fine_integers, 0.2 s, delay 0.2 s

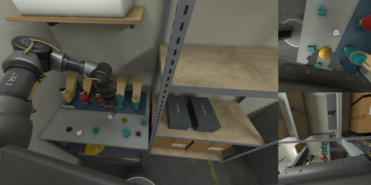R 75 -215 -26, 99 9 10, 11 -11 -99, 110. L 457 264 175, 0 0 -100, 97 25 0, 38. Base. Camera 128 19 747, 67 16 -73, 23 -97 0
7546,-21509,-2591,-12532,10066,-12790,11000,45728,26419,17450,-19265,-24807,52,3830,0,0,0

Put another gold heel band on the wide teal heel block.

7513,-21514,-2562,-12534,10063,-12789,11000,56176,28250,20633,-20330,-24010,-34,3444,-7,0,0
